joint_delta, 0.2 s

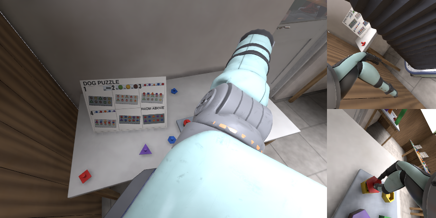R joints 22 94 -118 73 -92 27 -46, -51 -745 844, 0 0 -100, -81 -59 0, 5, tips 13 27 104, 13 51 105, 6 37 53. L joints -56 59 -10 121 92 -26 -68, 67 329 815, 0 0 -100, -62 79 0, 81, tips 13 10 103, 18 -89 104, 3 -90 105. Torso joints 354. Base. Head -55 52. Camera 48 -63 1477, 33 -50 -80, -82 -57 2

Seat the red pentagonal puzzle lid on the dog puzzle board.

R494490504488516501491495t501514495i502487495m500500500 B500500500
